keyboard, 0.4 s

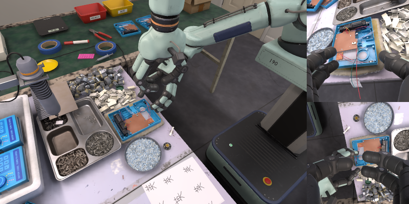R 24 367 389, -2 100 0, -93 -2 -36, 14, tips 0 -20 158, 15 17 160, -15 17 160. L -2 524 474, -58 59 -56, -55 23 80, 83, tips 0 53 177, 15 -52 178, -15 -52 178. Camera 582, 2 75 66, 100 -3 0

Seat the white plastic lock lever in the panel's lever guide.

R> d36 f68 s25 k1 e13 j2 x1 index 0 0 -1 middle 0 0 -1 L> a3 f10 s1 k1 x5 thumb 0 -2 0 index 0 2 0 middle 0 2 0
